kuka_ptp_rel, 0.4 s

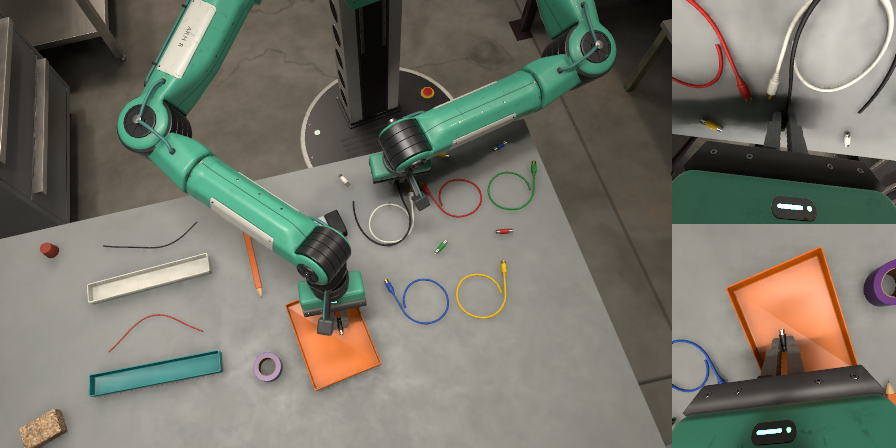R joints 66 51 -74 87 -118 74 47, 696 -367 18, 30 -6 -95, -17 -98 0, 9. L joints 67 -3 -83 83 -102 98 -105, 454 -151 14, -22 4 -97, -17 -99 0, 10. Torso joints 614. Camera 915 -366 974, -39 6 -92, 34 94 -9

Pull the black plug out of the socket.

R: PTP_REL {A1 -0.04, A2 -0.15, A3 0.02, A4 -0.12, A5 -0.09, A6 0.11, A7 0.51}
R: GRIP(25.9)
L: PTP_REL {A1 0.01, A2 0.01, A3 0.02, A4 -0.10, A5 0.09, A6 0.06, A7 -0.09}
L: GRIP(19.5)
